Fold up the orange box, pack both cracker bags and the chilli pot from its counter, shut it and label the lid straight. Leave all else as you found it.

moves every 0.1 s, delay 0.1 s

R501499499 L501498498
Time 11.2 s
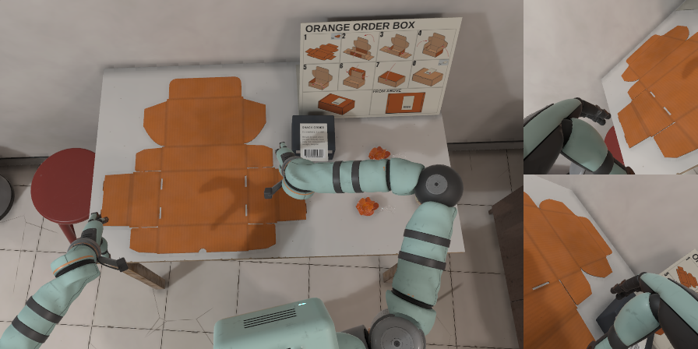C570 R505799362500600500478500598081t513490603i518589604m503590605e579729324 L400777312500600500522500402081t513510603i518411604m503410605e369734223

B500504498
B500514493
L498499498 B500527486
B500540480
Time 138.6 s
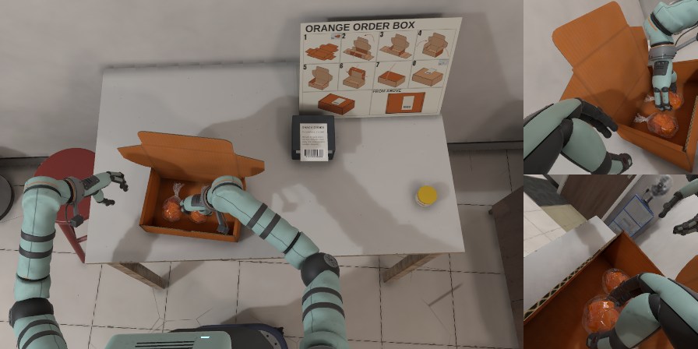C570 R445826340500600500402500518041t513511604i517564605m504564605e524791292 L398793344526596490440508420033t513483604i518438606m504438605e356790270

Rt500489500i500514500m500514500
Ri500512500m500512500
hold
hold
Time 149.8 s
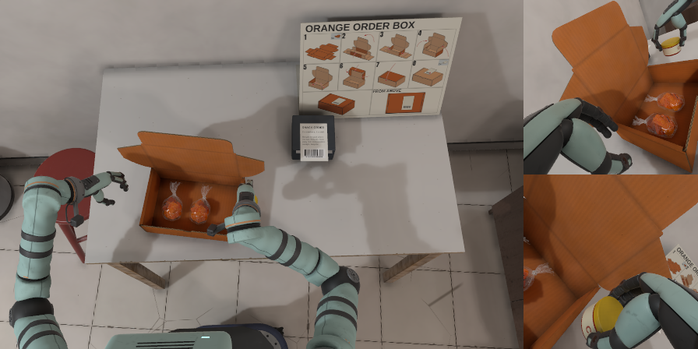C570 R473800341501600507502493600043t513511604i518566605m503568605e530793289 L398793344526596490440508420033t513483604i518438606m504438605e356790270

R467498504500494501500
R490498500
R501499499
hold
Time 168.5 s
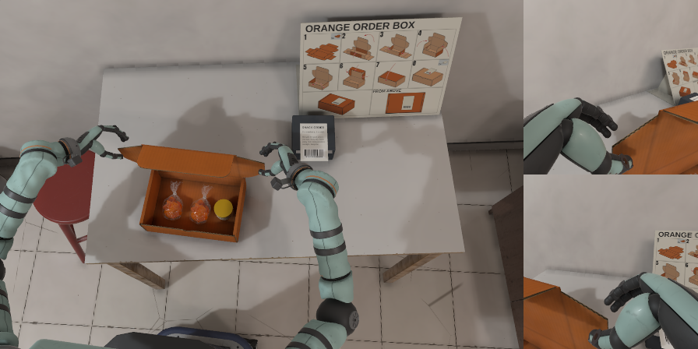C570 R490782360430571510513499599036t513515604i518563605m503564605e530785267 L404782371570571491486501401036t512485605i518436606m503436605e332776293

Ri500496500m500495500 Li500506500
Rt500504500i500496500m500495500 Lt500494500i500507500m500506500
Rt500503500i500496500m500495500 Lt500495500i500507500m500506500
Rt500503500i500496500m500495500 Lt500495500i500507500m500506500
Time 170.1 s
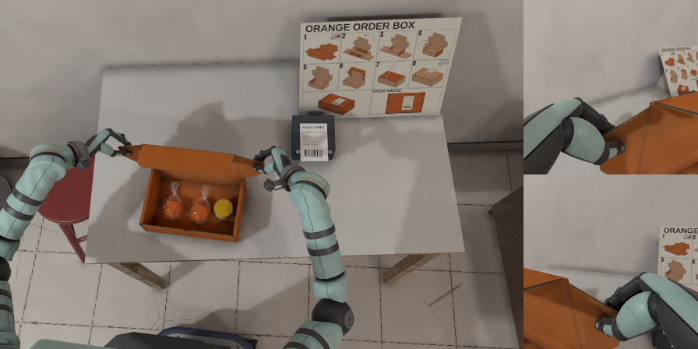C570 R488784360430571510513499599001t513530605i518544606m503543606e529785267 L406784371570571491486501401000t513467604i517457605m504457604e333777292

Rt502518492i499490494m501492495
Rt503525488i499486492m501490494
R500498498500502500500m501490494 L500498498500499500500
R499498492500512500500m500489494 L500499493500489500500
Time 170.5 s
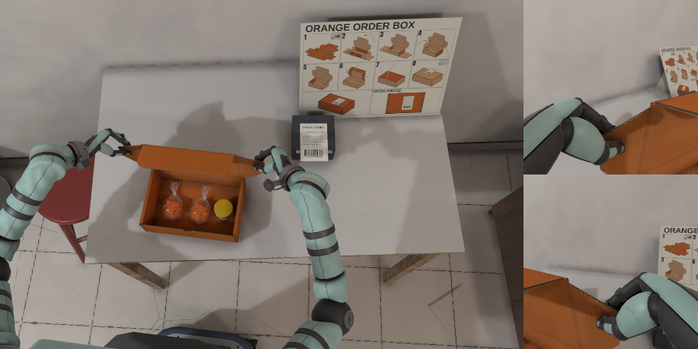C570 R487784360430571510514499599000t513532604i517542604m505542605e529785266 L406784371570571491487501401000t513467604i518457606m504457604e333777292

R497499486501523500500e496517484 L500499486501477500500e494513486
R494499483502528500500e488522484 L501499481502472500500e501520485
R492500483501529501500e481523490 L503499481501471498500
R490500485496528506500 L506500483495472495500t504476488m500509495
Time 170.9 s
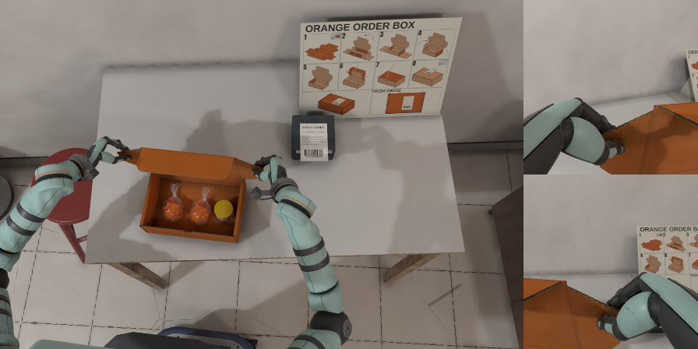C570 R486784355438570534546497589000t511533604i516542604m501543606e526794260 L405784366569571516520502402000t512467604i518458605m504455605e332784286

R488501487491524511500 L509501484489475492500
R490501491492515508500 L508500489491485494500
L506500494
R497501500499500501500
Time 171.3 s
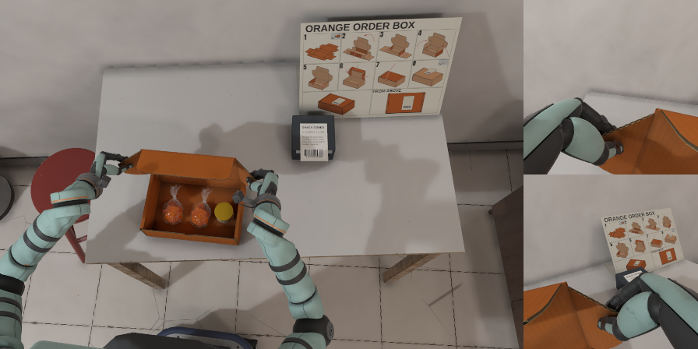C570 R483784351443568546570510571000t511533604i516542604m501543605e518798261 L407784362568568529548489413000t511466604i518458606m502455605e338789286

hold
hold
hold
R491502495497509508500t504522490i501489495m503490495 L509502493495491493500t505478490i498517491
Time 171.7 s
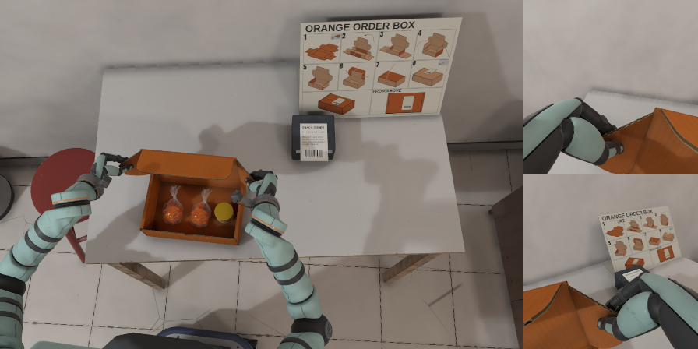C570 R483784351442567546569511571000t511532604i516542604m501543605e518798261 L407784361568568529548489413000t512466604i518457606m502456604e338789286

R485504490495518516500t504519492i501491496 L514503486492481486500t505481492i498515493m502508497
R482505490498522517500t503518493i500492497m502491496 L517504484494477484500t505483493i498514494m502506498
R480505491501524516500t501517493i497494497m501492496 L518505486497477484500t504483493i499512494m501505498e542529486
R478506493504522518500t500516494 L520506488500478482500t503484494i499513495e553534475
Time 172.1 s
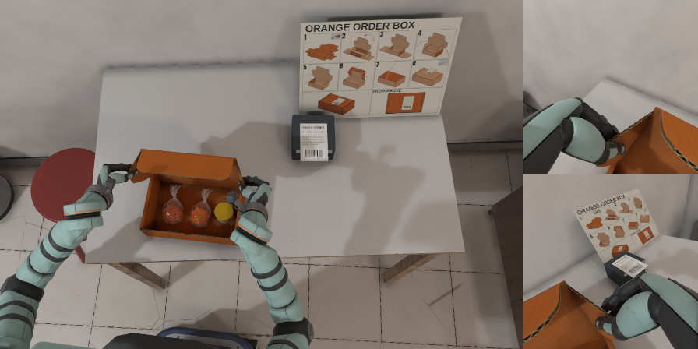C570 R478785347447556564584529545001t513532604i519543605m502546607e504805259 L411785356569555547569471434000t514468604i519456606m504453605e351798282

R478507495507519519500t500514495i498494497 L521507488502481480500t501484494i497512495m500507497e550531469
R480510493512513516500t501514495i499491496m500487495 L519509487507486481500t500485495
R482512490517507512500t501514495e505513470 L516512485513492484500t500486495e503518467
R486515486519502506500m500483494e520511466 L510514483517498491500e492517462
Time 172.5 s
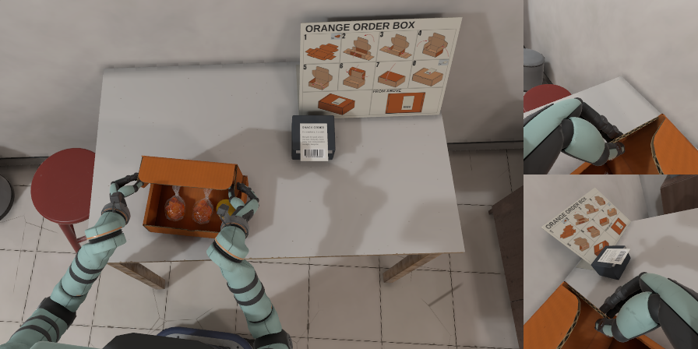C570 R473788344457533584587539530010t512528605i518548606m502554609e497811249 L415788352564532570576460448005t511468604i518453607m504446607e363810268

R490518484519499499500i499488496e520510462 L506517482518501497500e488515459
R492519485517499494500e506510461 L504519483518500502500e492513459
R494520486515501492500t501516495e495509463 L502520484517498505500m500513495e495509464
R495521487512504491500 L501521485514495506500t504488496e496506473
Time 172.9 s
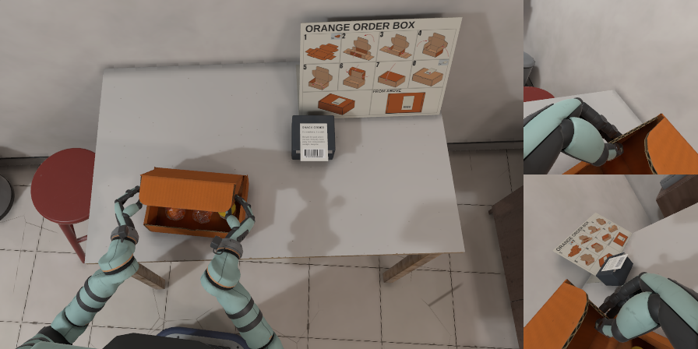C570 R472794337464513592592522533007t515531604i519548606m503552609e499816232 L415794345559513579580479444003t512467604i517454607m504449607e360815251

R496523487509507490500 L499524486511493507500e500504477
R497522490508508489500e480504477 L497523489511492508500e515505469
R498520492508508489500t502511496m501489495e458504470 L497521491510492508500i500513495m500506498e534505458
R498514494505505493500e464502478 L498514493505496505500e529503469
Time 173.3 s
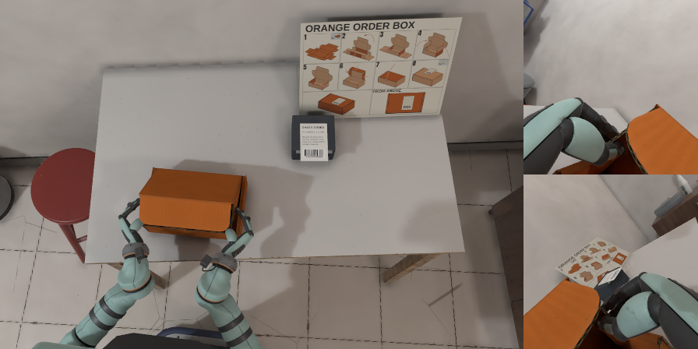C570 R473803333478505598598503521000t512533604i519545605m503546607e489818221 L413803341547504588588498453000t513468604i517456606m504455605e368818237

R498506497501501497500t503512496m501493497e486500492 L499506496501499502500t501486495i500511495m500502499e511500487
Le502500497
hold
hold
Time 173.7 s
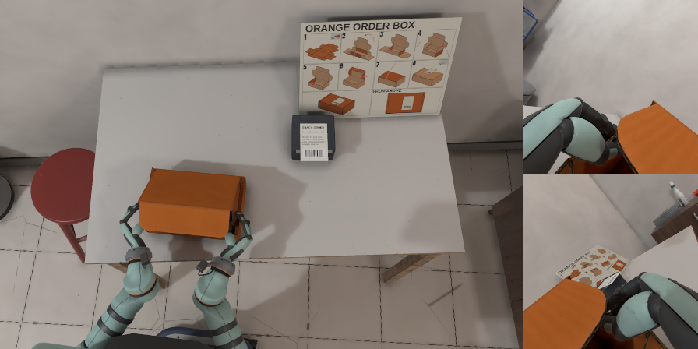C570 R472805332480504598598500520000t513533604i519545605m503546607e485818219 L413805340545504589589500455000t513467604i519455606m503454605e371818234

hold
Rt503512495
Rt503509497i499494498m500495498 Lm500502500
R499499500500499500500t501503499i499498499m500498499 Lt500489496i497511496m500501500
R499499500500498500500t500499500i500501500m500501500
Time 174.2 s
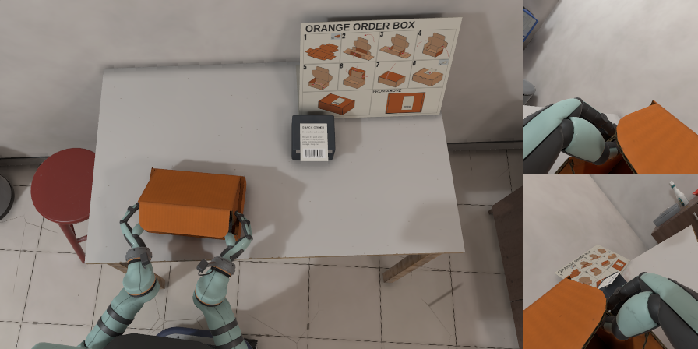C570 R472805332479504598598500521000t514533604i518545605m503546608e485818219 L413805340545504589589500455000t513467604i519455606m503454606e371818234

R499499500500497500500t500499500i500501500m500501500 Lt500490497i498510497
R500499500500497501500t500498500i500502500m500502500 L500500500
R500499500500498501500t500497500i500502500m500502500 Lt501491497m500501500
R500499500500498500500t500494500i500506499m501507499
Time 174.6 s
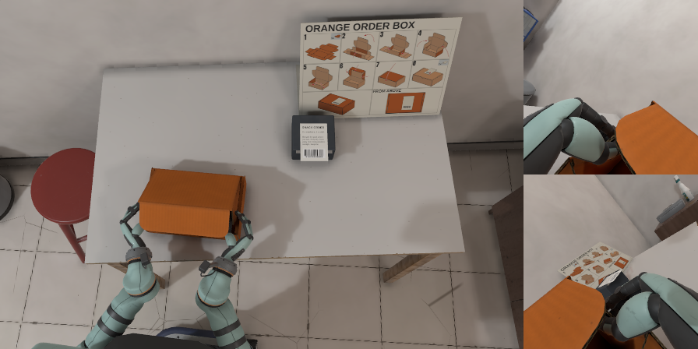C570 R472805332475504597597501525007t513530604i518548606m503549608e487818218 L413805340545504589589500455001t513468604i518455606m503454606e371818234

R500499500500497499500t500488500i500512499m501509496 Li499509497
Rt499484500i499518499m501515497 Lt500491497
R500498499500498500500t499486500i499514500m500514498
R500498497500497501500t500493500i500507500m500509500
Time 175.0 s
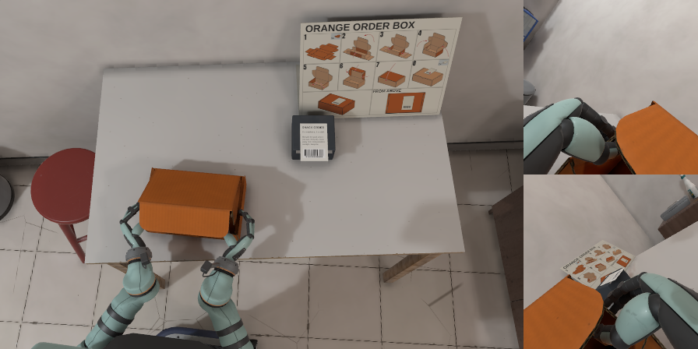C570 R472805332472504596596500528035t513516604i518564605m504563605e490818218 L413805340545504589589500455001t513468604i517455606m503454606e371818234

R500499488500495501500i500502501
R498499479500492500500m500500501
R498498475500491500500
R501498476500491500500t500499500
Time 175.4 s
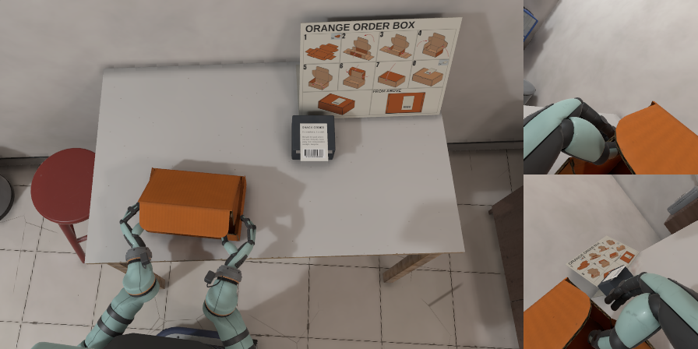C570 R471805324462505592593501538040t513514604i518566606m504566605e496817210 L413805340545504589589500455001t513468604i517455606m503454606e371818234

R516495483499494497500e523494480
R531490493497496494500t500497501i500502500m500502500e522494487
R532477507495496489500t500492501i500508500m500508500e526495507
R525464520493495483500t500489501i500510500m500511500
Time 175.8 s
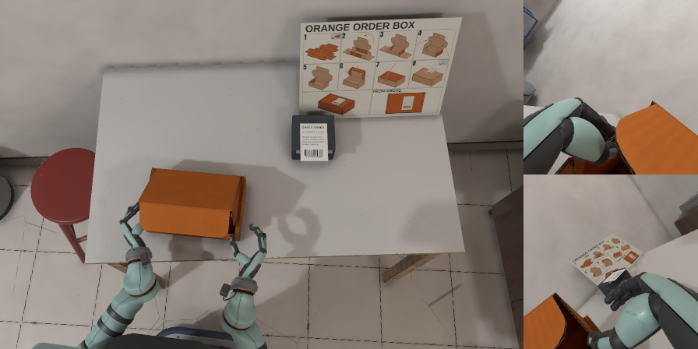C570 R481800321455513589589495545045t513510605i518568606m504568606e506814206 L413805340545504589589500455001t513468604i517455606m503454606e371818234

R519457527492493480500t500492500
R514456529490492478500e550478559
R498456526488491475500e538473568
R480458520487490471500e520472572 Lt500491497
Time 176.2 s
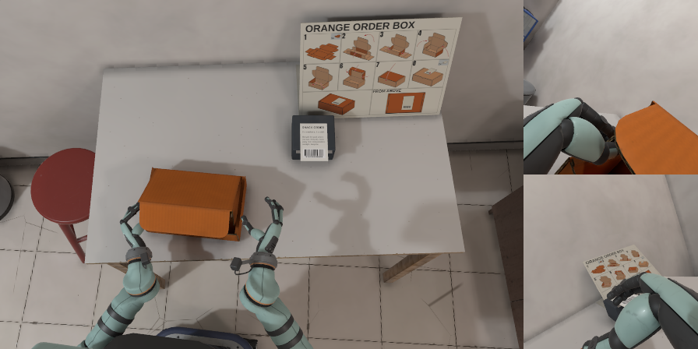C570 R486783333455541579577474558061t513503605i518576606m504577606e526806232 L413805340545504589589500455001t513468604i517455606m503454606e371818234

R467466511486489469500e503475569 L499500499500501500500
R460477503486489468500e488479563
R454489496486489468500e473485555
R451497491486489469500e460491547
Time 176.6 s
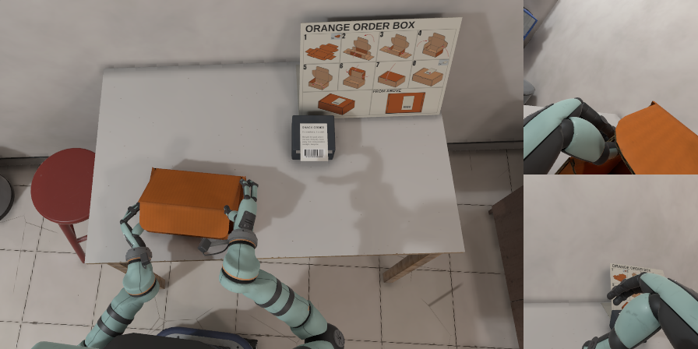C570 R470774335471574561549457576061t513503605i518576606m504577606e522797259 L413805340546504589589500454001t513468604i517455606m503454606e370818234

R453505488487490472500e457496535
R458512488488491475500e459499524
R462516489489492478500e462500515 L500499499
R466517489491493480500e465501509
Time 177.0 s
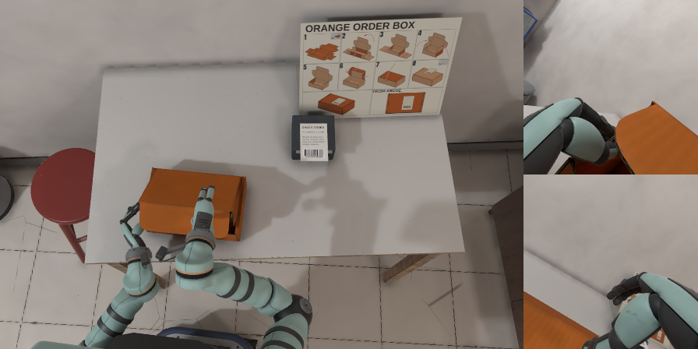C570 R452780330497590543520459589061t513503605i518576606m504577606e504796271 L413805340546504589589500454001t513468604i517455606m503454606e371818234

R479510493495496488500e479501504
Re494500501
R500499499
hold
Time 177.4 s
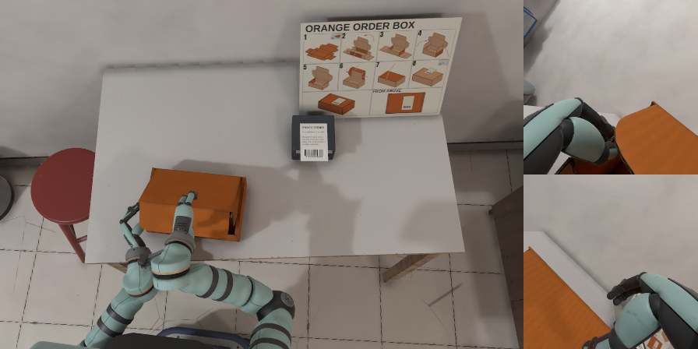C570 R447783329505592539513461591061t513503605i518576606m504577606e498796272 L413805340546504589589500454001t512468604i517456606m503454606e371818234

R501499499499500500500 Lt500493498i500506498
R501503500495499501500 L500499499500501500500t500498499i500502499
R501506501491499501500 L500499499500502500500t500501500i500499500m500499500
R501508501490500501500 L500499498t500501500m500498500
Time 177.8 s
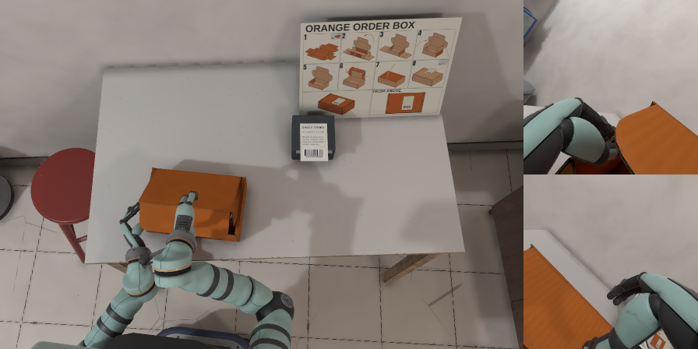C570 R447784329504595532512468594061t513503605i518576606m504577606e496797271 L413805340547504588588500453002t512469605i517456606m503454606e370818234

R501508501490500502500 L500499498500502500500t500501500i499497501m500497500
R502508501489499502500 L501499498500503500500t500502500i499496501m500497500
R501507500490499501500e491501500 Lt500505500i500492500m500494500
R501504499494500500500 L500499498500502500500t500511500i500484498m500490500
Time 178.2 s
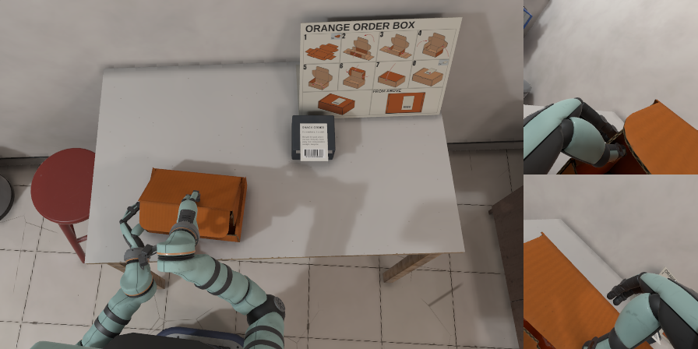C570 R447789329502599517512483598062t513503605i518577606m504577605e491799270 L413805339549504587587500451009t512472605i516452607m503450606e368818233

R500501499498500500500 L500498498500502500500t500515500i501482498m500486500
Rm499499500 L500498498500502500500t500513500m500487499
L500499496500502500500t500507500i501493500m500492499
L498499488500505500500
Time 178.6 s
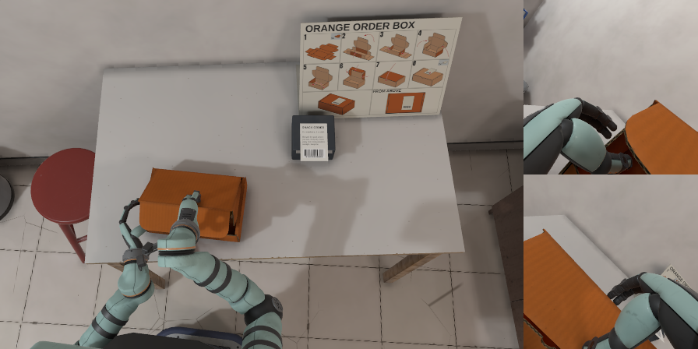C570 R447789329502599515512485598062t513502605i518577606m503577605e490799270 L413805339552504585585499448039t512486605i517435605m503435605e366818233

L497498479500508499500
L496498474500509499500
L495498476499510502500
Ri500499499 L494497487496514513500e468494496
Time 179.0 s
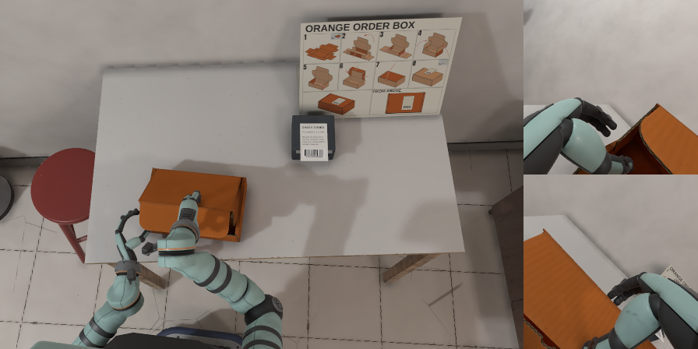C570 R447789329502599515512485598062t513502605i518577606m503577605e491799270 L412805329563506578578499437040t512487605i518434605m503434605e356816225

Rm500499499 L493496498494517524500e460492514
L493494502494519530500e447485535
L493494502493520531500e441476549
L493495502492520531500e445467555
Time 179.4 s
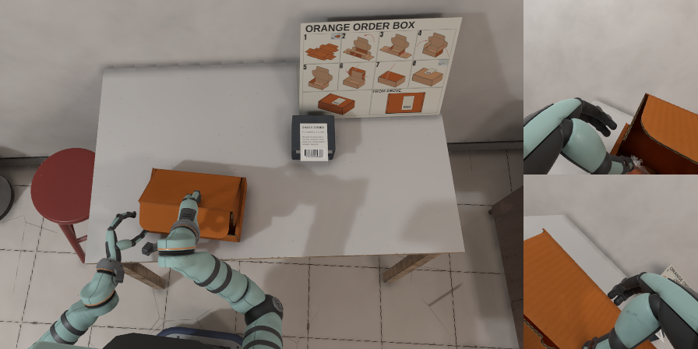C570 R447789329502599515512485598062t513502605i518576605m503577605e491799270 L409805328572541556553520418040t512487605i518434605m503434605e335810238

L495495502492519530500e455462555
Ri499500501m501499501 L497496505493517526500e469463550
L500497509495513520500e482469543
Rm501500501 L504500515497507511500
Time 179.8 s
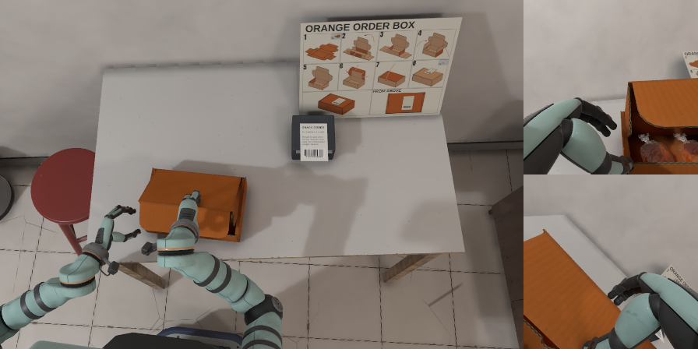C570 R447789329502599515512485598062t513502605i517577605m504577605e491799270 L407805330561571534522526406040t512487605i518434605m503434605e321795259

L506502519
Ri500499500 L505501512
Ri501499500m500499500 L503499503500500500500
hold
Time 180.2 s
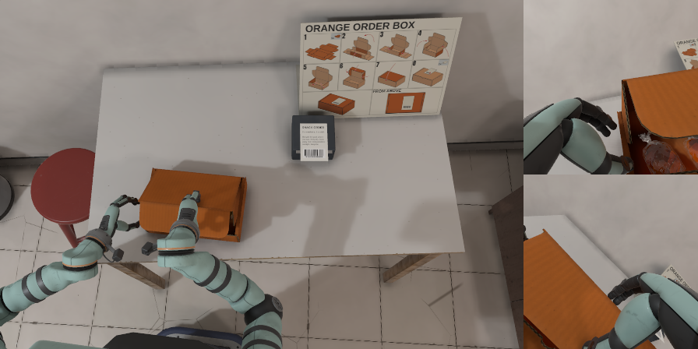C570 R447789329502599515512485598062t513502605i517577605m504577605e491799270 L409806336559574532519526405040t512487605i518434605m503434605e322794265

hold
Rm499499500
hold
hold
Ri500499500 L501499498
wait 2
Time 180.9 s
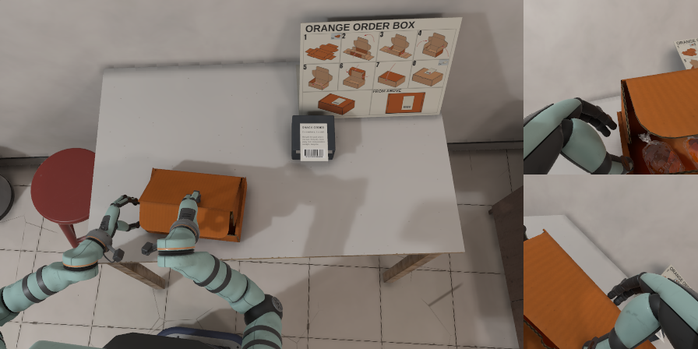C570 R447789329502599515512485598062t513502605i518577605m503577605e491799270 L409806335559574532519526405040t512487605i518434605m503434605e322794265

L501498499
hold
R502499499501500500500m500499499 L501502499
R502500500503500500500e515496504 L501508498
R502502502506500499500i500499500e524493505 L501508498
R503504503509500499500
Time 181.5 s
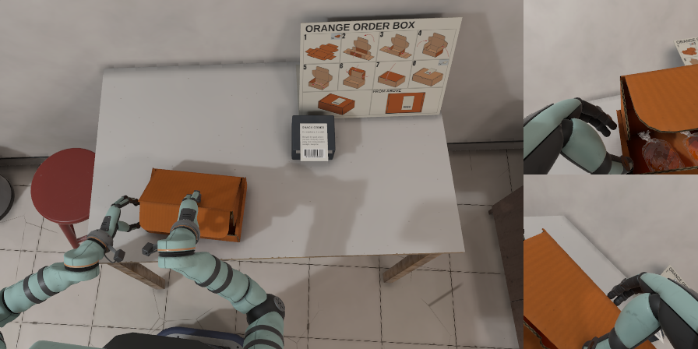C570 R448790329502598518512482598061t513502605i518576605m503576605e496797271 L409808335560574532519526405038t514485605i518434605m503434605e323795264

R502508502510500499500m500501501 L501503500500500501500t497503500
R501511500511500499500i500501500
R501513500511499499500 Lt496504500
R501514502509499500500 Lt495505500
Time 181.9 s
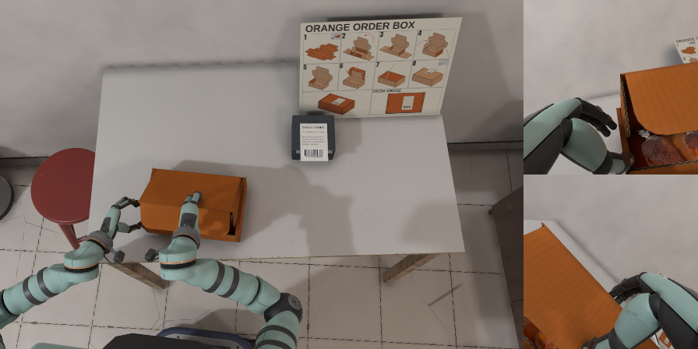C570 R448793331505594534511466593062t513502605i518577605m503577605e506796270 L409808335559574532519526405037t516484604i518434605m503434605e322794264

R502511505505500500500 Lt494505500
R502506509499500500500 Lt493506500
R502504510494500501500t499500499
R502504508492500502500e498496506 Lt492507500
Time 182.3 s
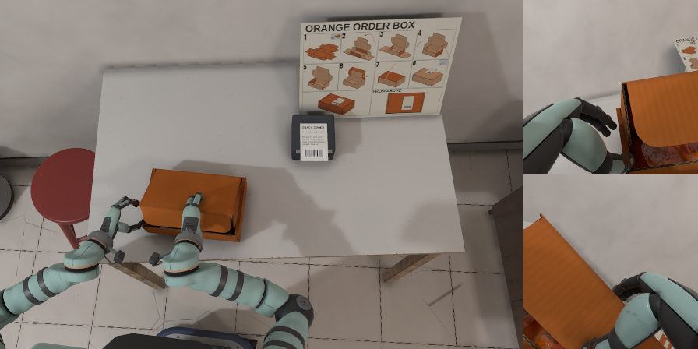C570 R448798334505593537510463592064t513501605i518577605m503577605e508795271 L409808335559574532519526405038t515484604i518434605m503434605e322794264

R501504505492500501500
R501504503494500500500i500499500 Lt491507500
R501507499500500500500t499503500 Lt491508500
R500512493508500499500m501498500 Lt491508500
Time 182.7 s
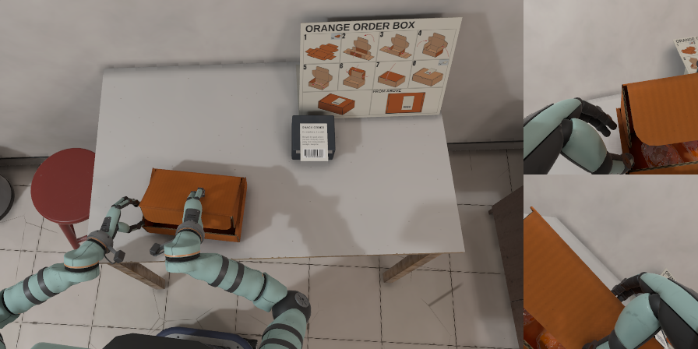C570 R449800335503596528511471595066t513500604i518578605m503578605e508794272 L409808335559574532519526405038t515485604i518434605m503434605e323794264

R500515490511500499500t500503501 Lt490508500
R500514490509500499500t500503501i500497501m500497500 Lt490509500
R500510492505500500500m500496500
Ri499495501m500495500 Lt489509500
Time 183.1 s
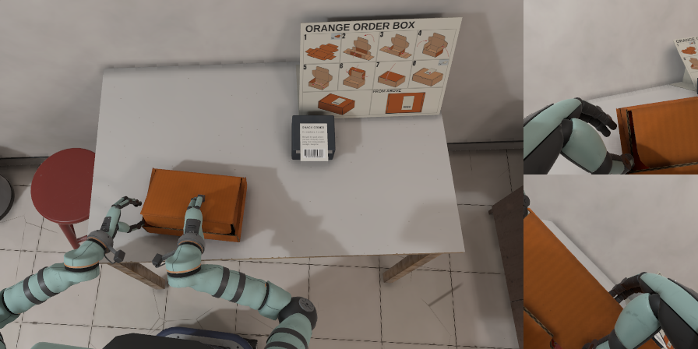C570 R448805332505591541511458590067t513500604i518580605m504580605e511796267 L409808335560574532519525405038t515485604i518434605m503434605e323794264

R500501498500500500500t500507501i499494501m500497500
Rt500508500i500493500
Rt500507500 Lt488510499
Rt500503500i500497500m500498500 L498499499
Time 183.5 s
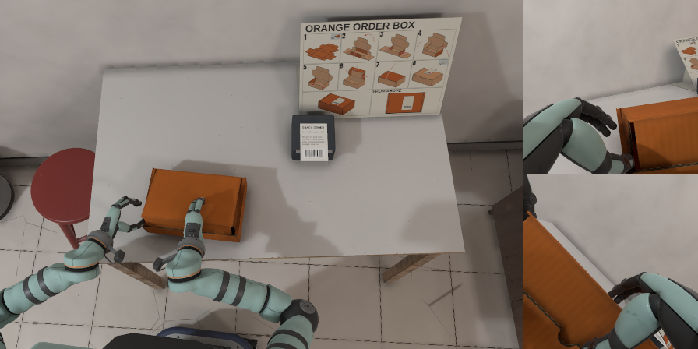C570 R448806331505591542511458590064t512503605i518579605m504580605e511797267 L409808335560574532519526405038t514485605i518434605m503434605e323794264

Rt500499500i500501500m500499500 L492490500500501503500
R500499499494500500500t500498500m500501500 L490484504499505508500t497498500i500505500m500505500
R499498498485500501500e488501504 L496482510498510515500t505493500
R498499498475500503500 L502483515496513520500t507490500i500505500m500505500
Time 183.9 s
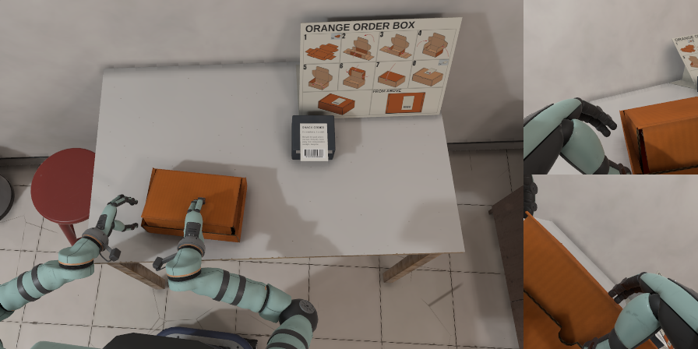C570 R448806331505593536511464593067t512502605i518581605m504581605e509797268 L406804337554579528512526404041t507490605i518436605m503437605e319786271

R499501498467500504500m500499500e467503507 L504484517495514522500t504497500i500504500
R500504498470500504500 L505484517496514523500t503487498i500511498m500506499
R500506498481500502500 L504484517496514523500t501497500i500501500m500501500
R500507497491500501500m501496501 L505484516495514523500t501491498i500505499m500503499
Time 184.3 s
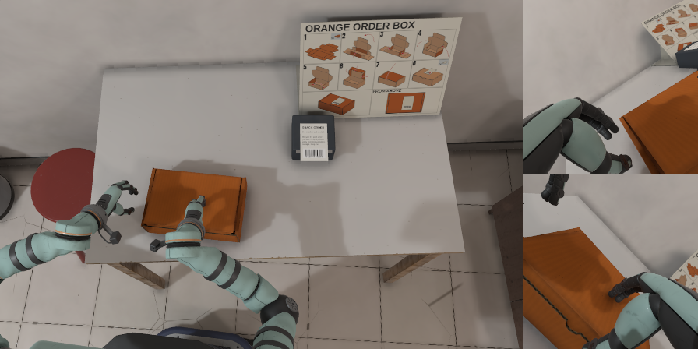C570 R448807330499600495512505599068t512501605i518580605m503584604e497798270 L407798344529595514484519403024t512480604i518445605m503442605e322770288

R500504497i500499500m501495501 L505484516495514523500t500502501i500495501m500498501
R501502498 L505488512497511518500
Rm500495501 L503494505498505508500t500504501
Lm500499500
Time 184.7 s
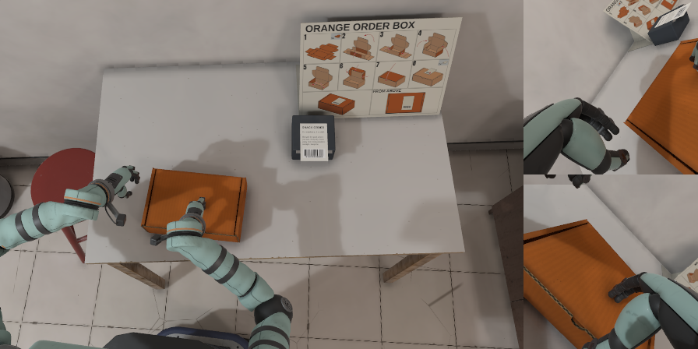C570 R447809329499600490512510599067t513501605i518580605m504582605e497798270 L407793350502600505463506407026t513480605i518442605m503441605e329761298

hold
hold
R503486499e507491510
R509473501502500500500t500502500i500495500m500495500e511486515
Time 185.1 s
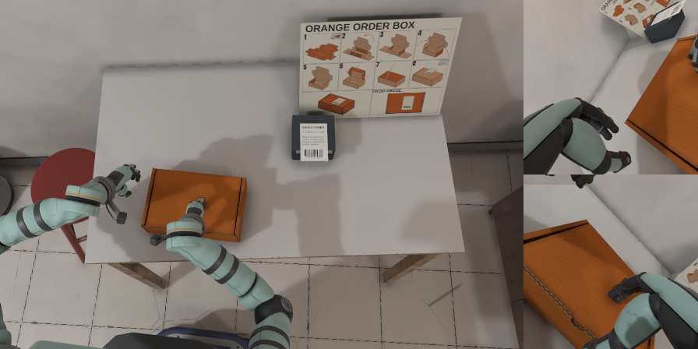C570 R447808329499600490512510599066t513501605i518580605m504580605e498797271 L407793350502600505463505407028t513481605i518441605m503441605e329761298

R525477510508499500500t500508500i500490501m500494500 L501498499
R543488517514498499500t500511500i500486501m500490500
R554494520518498499500t500511500i500487500m500488500
R559495522519498499500t500505500i500494500m500492500
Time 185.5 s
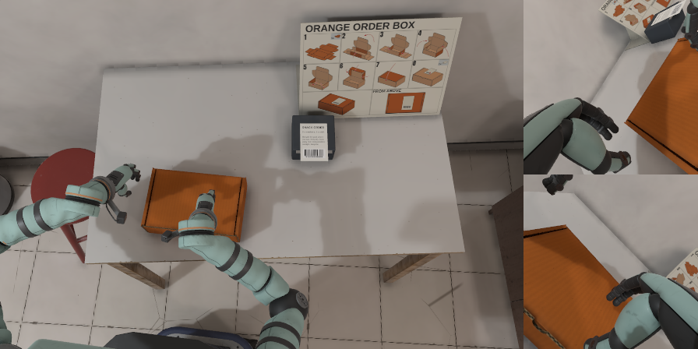C570 R461801335500600505510495599048t513509605i518568606m504571606e515793270 L407793350502600505463505407028t513481605i518441605m503441605e329761298

R560496523519498499500t501509499i500496499m500497499
R559497523520498499500t500499500i500498500m500498500e549485470
R558496524520498499500t500503500m500496500e542484469
R557496524520498499500t500509499i500492499m500495499e533487471
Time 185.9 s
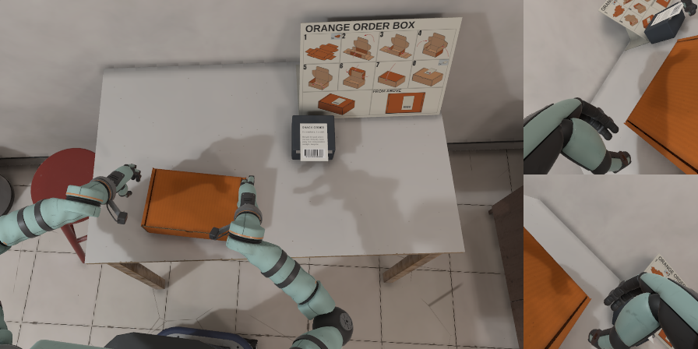C570 R487799347501594534507466594037t513515604i518563605m504565605e537787257 L408793350502600505463505407028t513481605i518441605m503441605e329761298

R557497523520498499500t500502500i500499500m500498500e525490473
R558498523520498499500t500507499i500496499m500497499e517495477
R558497524521498499500t500497500i500504500m500500501e508500483
R554498522519498500500
